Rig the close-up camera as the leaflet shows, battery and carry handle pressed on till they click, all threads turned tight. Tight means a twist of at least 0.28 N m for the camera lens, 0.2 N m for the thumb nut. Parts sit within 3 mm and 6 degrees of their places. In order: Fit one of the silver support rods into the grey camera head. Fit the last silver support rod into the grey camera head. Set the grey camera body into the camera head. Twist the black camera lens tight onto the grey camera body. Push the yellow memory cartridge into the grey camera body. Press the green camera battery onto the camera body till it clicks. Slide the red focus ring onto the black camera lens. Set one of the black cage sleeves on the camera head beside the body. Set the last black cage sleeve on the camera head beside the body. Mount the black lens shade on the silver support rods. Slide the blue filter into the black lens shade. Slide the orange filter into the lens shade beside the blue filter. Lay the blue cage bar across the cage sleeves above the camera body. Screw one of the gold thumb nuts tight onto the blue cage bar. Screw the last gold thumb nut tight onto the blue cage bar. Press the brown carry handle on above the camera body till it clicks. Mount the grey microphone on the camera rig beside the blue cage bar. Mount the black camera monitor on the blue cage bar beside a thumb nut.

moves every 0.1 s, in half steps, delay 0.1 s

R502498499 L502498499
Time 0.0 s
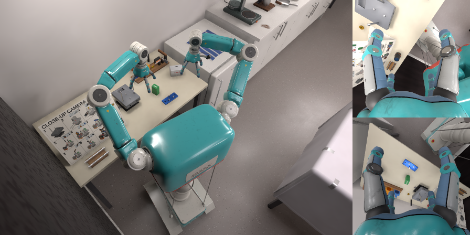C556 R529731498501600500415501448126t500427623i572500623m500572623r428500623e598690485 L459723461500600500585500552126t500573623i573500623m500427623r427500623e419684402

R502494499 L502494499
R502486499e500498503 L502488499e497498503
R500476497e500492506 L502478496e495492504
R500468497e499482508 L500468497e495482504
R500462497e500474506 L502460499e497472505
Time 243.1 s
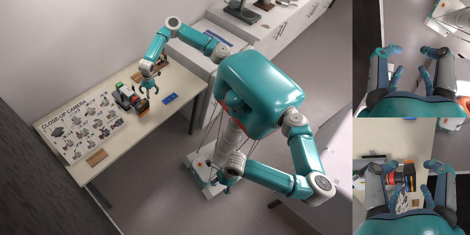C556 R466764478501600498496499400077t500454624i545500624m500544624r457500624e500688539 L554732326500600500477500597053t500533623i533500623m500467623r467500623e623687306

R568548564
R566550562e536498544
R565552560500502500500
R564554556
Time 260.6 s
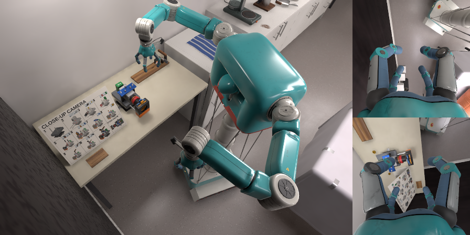C556 R465701476501600500476501403086t500450623i550500623m500550623r450500623e495662537 L509700332500600500500500600053t500533623i533500623m500467623r467500623e576665297

R497500502 B551491442
B548489451
B543488462
B537486473
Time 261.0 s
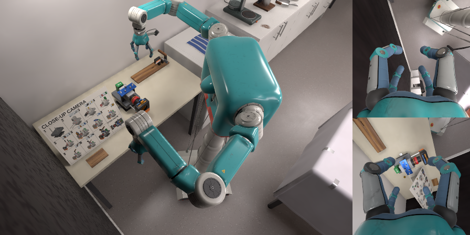C556 R456701497501600500455501411086t500450623i550500623m500550623r450500623e500662551 L467700347500600500522500597053t500533623i533500623m500467623r467500623e523665298

B529485485
R503496497 L507496499 B519484498
R506494497 B510482513
L511494497 B509482526
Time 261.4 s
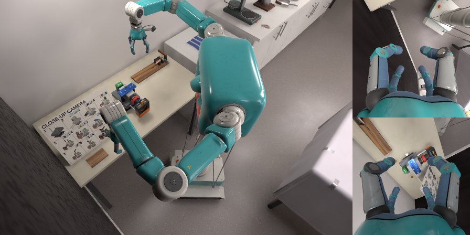C556 R451701505502600500447501415086t500450623i550500623m500550623r450500623e502662556 L449700355501600500531500595053t500533623i533500623m500467623r467500623e497665303

R508494497501498501500 B515483532
L499498501 B523484548
B531486570
R490500496 L494502494 B539487586
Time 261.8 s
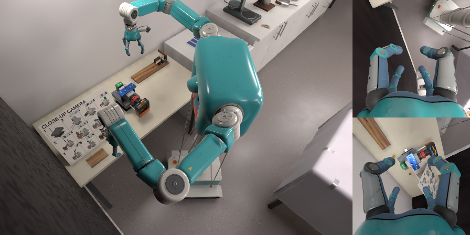C556 R438701498501600500454501411086t500450623i550500623m500549623r450500623e483662552 L446700348500600500525500597053t500533623i533500623m500467623r467500623e496665298

B545490597
R500498497 L503498497 B549493600
B551497602
B551500603
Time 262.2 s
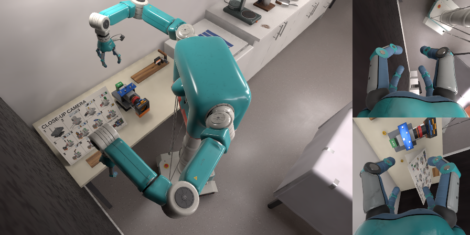C556 R411701476501600501470501405086t500450623i550500623m500550623r450500623e451662539 L446700330500600500507500600053t500533623i533500623m500467623r467500623e502665291

B548502597
B544505578
B537508556
R503496503 L501496502 B529509534
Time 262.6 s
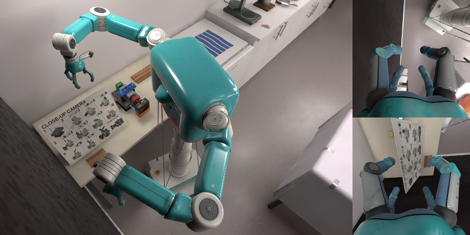C556 R384701439501600501496501400086t500450623i550500623m500549623r450500623e406662510 L455700306500600500481500598053t500533623i533500623m500467623r467500623e519665283

R503496503 L501496502 B519511509
R505496509 L500496506
hold
hold
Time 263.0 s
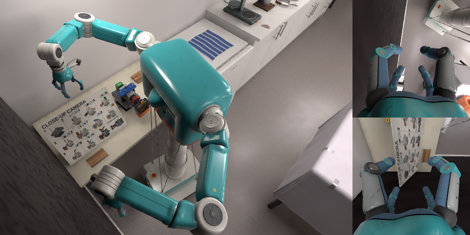C556 R377701430501600501500501400086t500450623i550500623m500550623r450500623e392662498 L453700300500600501477500597053t500533623i533500623m500467623r467500623e523665281

R504496499
hold
hold
hold
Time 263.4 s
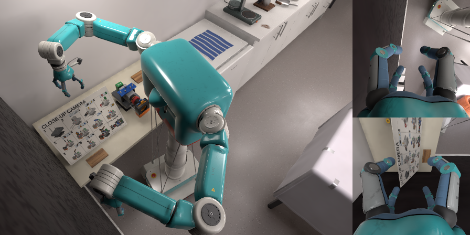C556 R377701430501600501500501400086t500450623i550500623m500550623r450500623e392662499 L453700300500600500477500597053t500533623i533500623m500467623r467500623e520665280

hold
hold
hold
R499516525500492500500t500501500i495500500m500495500r506500501 B500500500
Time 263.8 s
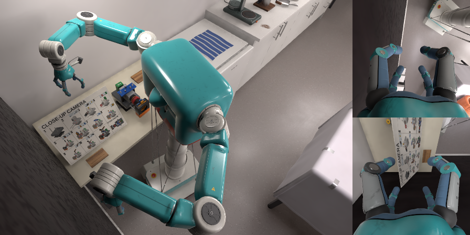C556 R378701431501600501500501400086t500450623i550500623m500550623r450500623e393662499 L453700301500600500477500597053t500533623i533500623m500467623r467500623e520665280

R500532556500484500500t500508500i488500500m500488500r513500501
R500544579500474500500t500509500i488500500m500488500
R505548590498466501500t500509500i488500500m500488500r512500500
R506550592498460501500t500511500i489500500m500489500r511500500
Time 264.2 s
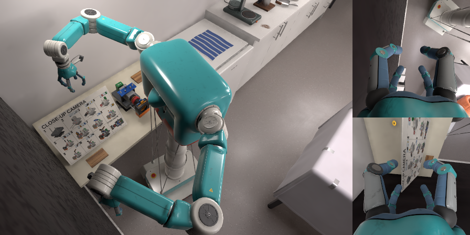C556 R377709443501600501514501401068t500458623i540500623m500539623r461500624e396664509 L452700301500600500478500597053t500533623i533500623m500467623r467500623e519665280

R500552587500456500500t500511500i495500500m500495500r506500500
R496554587500454500500t500505500i495500500m500495500r505500500 L499498498
R499554590500450500500i498500500m500498500 L502498499
R503556589500446500500t500506498i489500497m500489497r511500497
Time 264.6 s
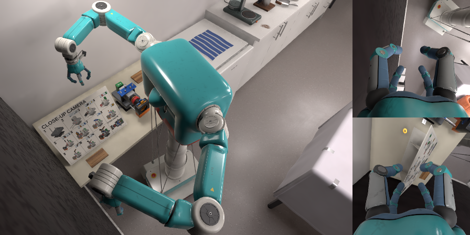C556 R377722465501600501550500413050t500468623i531500623m500531623r470500624e410663529 L453700301500600500478500597053t500533623i533500623m500467623r467500623e520665280

R502560585501446502500t500503500i498500500m500499500r501500500
R500572573501444502500t500506499i492500498m500492498r507500498
R498582559500444500500t500499501i503500501m500504501r496500501
R499592540500444500500
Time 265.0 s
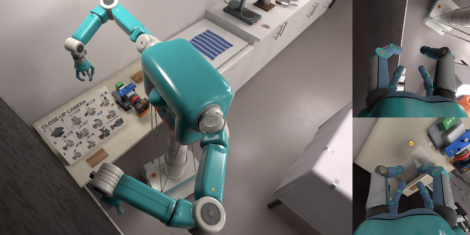C556 R377735479500600501577501436039t500473622i525500622m500525622r475500622e416661535 L453700301500600500478500597053t500533623i533500623m500467623r467500623e520665280

R500600527500444500500
R501602512500444500500e483544492
R501602504498446501500e480550487
R500602500499448502500i501500500
